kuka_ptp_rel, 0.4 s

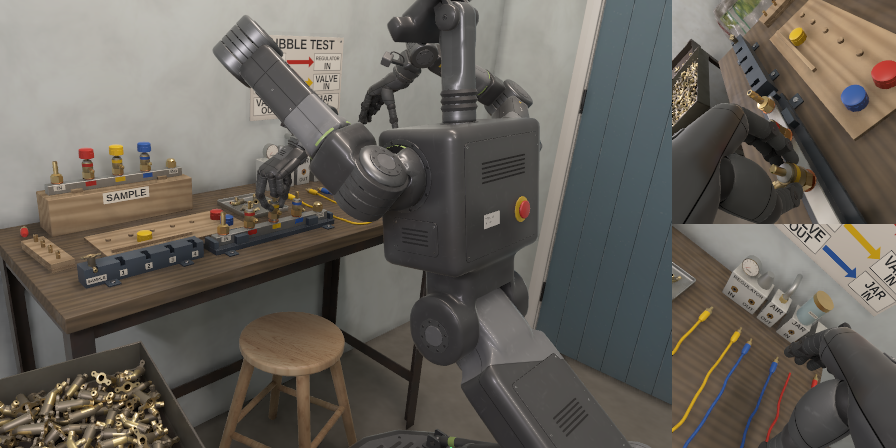R joints 119 58 -71 121 -97 98 -119, 452 -224 234, 0 0 -100, 100 0 0, 96, tips 15 -12 123, 21 106 124, 4 106 125, -13 107 122, -28 104 102. L joints 137 11 -125 106 110 -94 162, 444 121 78, 0 0 -100, -9 -100 0, 15, tips 15 -30 124, 24 -61 125, 6 -61 125, -10 -43 56, -22 -42 51. Torso joints 168. Base. Camera -509 857 479, 67 -66 -35, -69 -73 6

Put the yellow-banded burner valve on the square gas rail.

R: PTP_REL {A1 0.20, A2 -0.11, A3 0.10, A4 -0.09, A5 0.12, A6 0.17, A7 0.00}
L: PTP_REL {A1 3.59, A2 7.95, A3 0.48, A4 15.32, A5 -20.98, A6 10.53, A7 -23.56}
L: GRIP(0.5)
SET_torso({t1 -1.0})
